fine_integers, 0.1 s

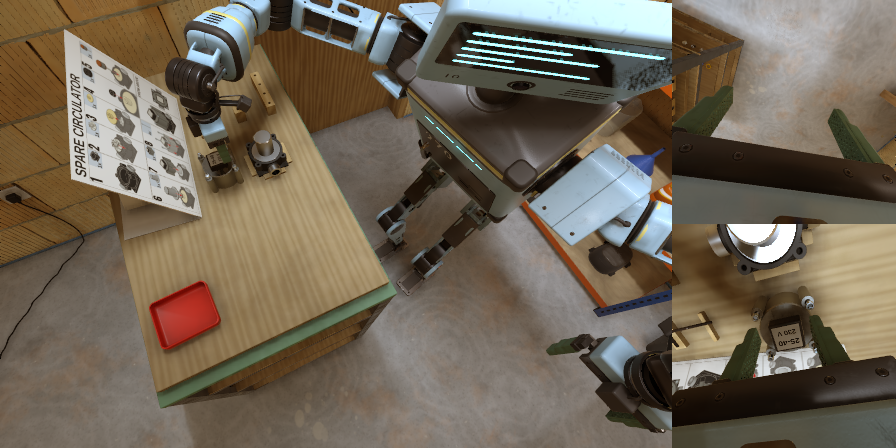R 548 -360 136, 0 0 -100, 20 98 0, 57. L 307 463 231, 0 0 -100, 0 100 0, 110. Base. Camera 646 215 838, -26 -32 -91, -81 59 3
54775,-35976,13631,-3098,-31257,1,5680,30708,46325,23108,3,31404,-1,11000,0,0,0

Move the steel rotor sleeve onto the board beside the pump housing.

49880,-35049,14652,-3094,-31234,-15,5680,30676,46306,23134,3,31399,5,11000,-14,-8,-3
